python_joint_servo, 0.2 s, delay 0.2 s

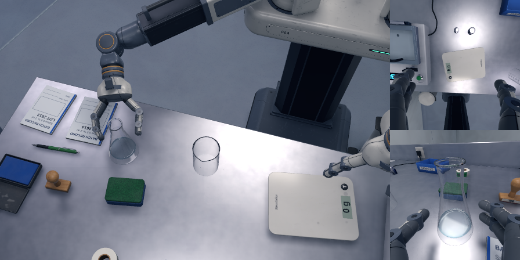R joints 54 76 151 71 -74 -9, 585 -525 71, 85 38 -37, 41 -91 0, 82, tips 0 -52 146, 12 46 147, -12 48 147. L joints -10 111 252 0 -111 100, 668 60 294, 0 0 -100, 0 -100 0, 126, tips 0 75 145, 12 -74 147, -12 -74 147. Torso joints 686. Camera 1070 -154 1017, -50 -16 -85, -29 96 -1
right.servo_j([0.940, 1.334, 0.151, 1.242, -1.295, -0.157])
right.gripper.move(0.082)
right.move_thumb(0.000, -0.052, 0.146)
right.move_index(0.012, 0.046, 0.147)
right.move_middle(-0.012, 0.048, 0.147)
left.servo_j([-0.175, 1.942, 0.252, 0.000, -1.943, 1.746])
left.gripper.move(0.126)
left.move_thumb(0.000, 0.075, 0.145)
left.move_index(0.012, -0.074, 0.147)
left.move_middle(-0.012, -0.074, 0.147)
torso.move(0.686)

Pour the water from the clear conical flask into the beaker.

right.servo_j([0.913, 1.321, 0.156, 1.247, -1.263, -0.161])
right.gripper.move(0.069)
right.move_thumb(0.000, -0.045, 0.146)
right.move_index(0.012, 0.039, 0.147)
right.move_middle(-0.012, 0.040, 0.147)
